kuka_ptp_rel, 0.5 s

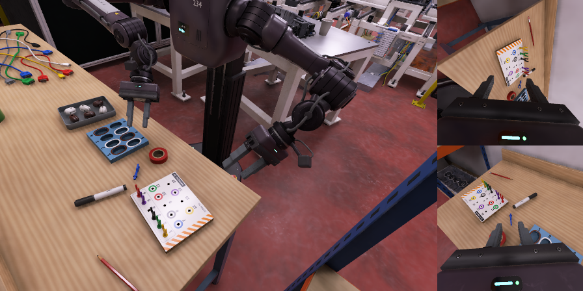R joints 92 21 -102 116 -45 -40 -49, 465 113 959, 57 48 -67, 65 -76 0, 34. L joints -47 57 64 114 -73 11 -36, 404 448 976, 59 -38 -71, 60 -38 70, 70. Torso joints 708. Camera 742 621 1410, -59 -42 -69, -65 75 10

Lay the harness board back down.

END
